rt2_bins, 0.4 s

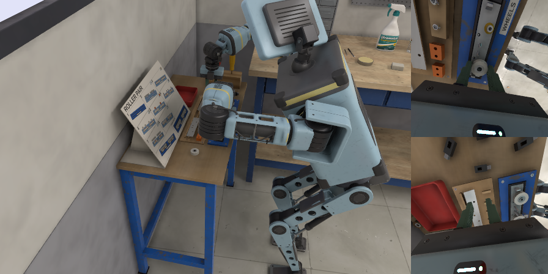R 527 -298 71, 1 1 -100, -100 -1 -1, 29. L 421 -5 37, 0 0 -100, -100 0 0, 35. Base. Camera 243 1217 951, 16 -78 -61, -98 -21 1

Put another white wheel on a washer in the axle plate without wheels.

0 128 128 128 128 128 128 187 128 128 123 128 128 128 179 128 128 128
